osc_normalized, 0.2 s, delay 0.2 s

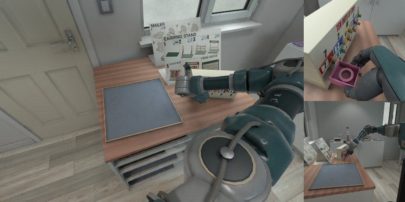R 249 -619 889, 29 -41 -87, -81 -58 0, 43, tips 15 18 124, 24 76 125, 6 76 125, -10 43 55, -22 42 51. Base. Head -50 48. Camera 101 -67 1419, 43 -51 -74, -77 -64 0

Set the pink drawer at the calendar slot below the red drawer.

[0.000, 0.000, 0.000, 0.000, 0.000, 0.000, 0.41, 0.000, 0.000, 0.000, 0.000, 0.000, 0.000, 0.000, 0.000, 0.000, 0.000, 0.000, 0.000, 0.000, 0.000, 0.000, 0.000, 0.000, 0.000, 0.000, 0.000]
